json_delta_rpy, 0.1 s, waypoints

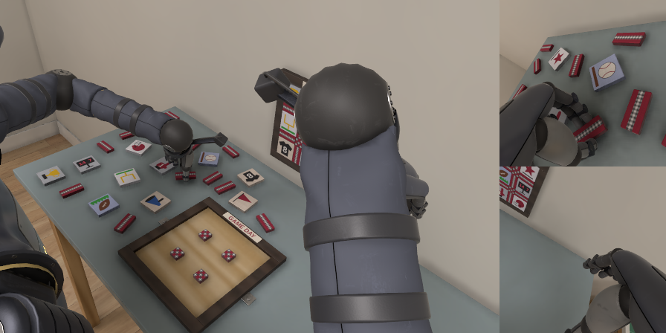R 437 -312 377, 0 0 -100, 100 0 0, 96, tips 15 -12 123, 21 106 124, 4 106 125, -13 107 122, -28 104 102. L 529 256 22, 0 0 -100, -51 -86 0, 21, tips 15 -28 124, 23 -65 125, 7 -64 125, -10 -40 64, -21 -39 58. Camera 108 -479 721, 52 59 -62, 78 -62 7

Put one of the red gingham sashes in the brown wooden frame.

{"right": {"position": {"x": -0.7, "y": 0.2, "z": 0.4}, "thumb": {"thumb_x": -0.1, "thumb_y": 0.1, "thumb_z": 0.0}}, "left": {"position": {"x": -17.0, "y": -37.1, "z": 34.9}, "rotation": {"roll": -0.5, "pitch": -1.2, "yaw": -10.8}, "grip": 0.06, "thumb": {"thumb_x": 0.8, "thumb_y": -7.3, "thumb_z": -1.5}, "index": {"index_x": -0.6, "index_y": 4.2, "index_z": -0.7}, "middle": {"middle_x": 0.0, "middle_y": 5.1, "middle_z": -0.3}, "ring": {"ring_x": 0.0, "ring_y": 0.0, "ring_z": -3.0}, "little": {"little_x": 0.0, "little_y": 0.0, "little_z": -3.0}}}
